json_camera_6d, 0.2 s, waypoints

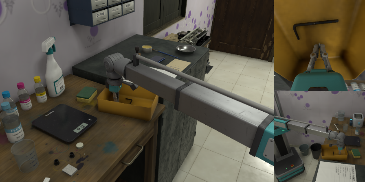R -94 48 1091, 0 86 52, -33 49 -81, 3. Camera 623, 0 -86 -52
{"arm": {"position": [-0.094, 0.048, 1.091], "rotation": [0.943, 0.174, -0.285, -0.334, 0.487, -0.807], "gripper": 0.003}}

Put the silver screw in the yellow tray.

{"arm": {"position": [-0.094, 0.047, 1.090], "rotation": [0.943, 0.173, -0.285, -0.334, 0.488, -0.806], "gripper": 0.043}}
